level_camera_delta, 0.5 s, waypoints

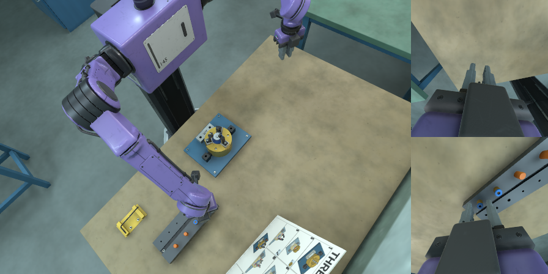R -129 840 117, -1 100 0, -95 -1 -31, 32. L 201 767 695, 0 100 0, -93 0 -36, 20. Base. Camera 898, -14 90 42, 99 15 0

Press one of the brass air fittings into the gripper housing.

R501513499500500499500 L499500500 B500500500
